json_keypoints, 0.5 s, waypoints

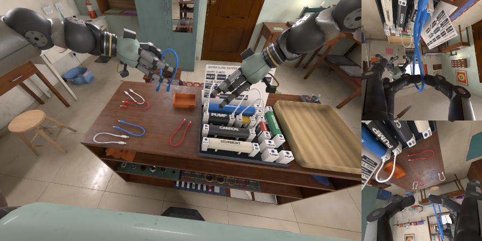R 541 -111 1181, 18 59 -79, -92 39 8, 24, tips 0 -22 129, 23 96 134, 0 20 130, -23 101 130. L 567 106 1256, 37 -84 -40, 93 33 17, 2, tips 0 12 130, 23 -77 145, 0 -7 131, -23 -78 145. Base. Head 6 50. Camera 129 6 1474, 63 6 -77, 10 -100 0
{"right": {"points": [519.5, -181.6, 1274.9, 561.3, -119.4, 1178.6, 520.6, -102.1, 1182.4], "thumb": [0.0, -22.1, 129.0], "index": [23.0, 96.5, 134.4], "middle": [0.0, 19.9, 130.3], "ring": [-23.0, 101.2, 130.5]}, "left": {"points": [522.5, 206.8, 1304.0, 576.9, 109.5, 1258.3, 556.6, 102.3, 1254.7], "thumb": [0.0, 12.3, 129.8], "index": [23.0, -77.1, 145.1], "middle": [0.0, -7.2, 130.6], "ring": [-23.0, -78.2, 145.0]}, "base": [0.0, 0.0, 0.000], "head": [0.097, 0.881]}

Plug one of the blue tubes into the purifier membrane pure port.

{"right": {"points": [537.0, -78.5, 1273.7, 568.0, -7.0, 1179.8, 526.1, 6.1, 1186.4], "thumb": [0.0, -21.9, 128.4], "index": [23.0, 100.6, 130.4], "middle": [0.0, 20.4, 130.6], "ring": [-23.0, 103.1, 129.4]}, "left": {"points": [535.5, 199.6, 1287.8, 572.2, 86.7, 1267.5, 552.7, 82.1, 1267.8], "thumb": [0.0, 3.6, 124.3], "index": [23.0, -78.0, 145.2], "middle": [0.0, 6.3, 122.6], "ring": [-23.0, -77.9, 145.2]}, "base": [0.0, 0.1, 0.000]}
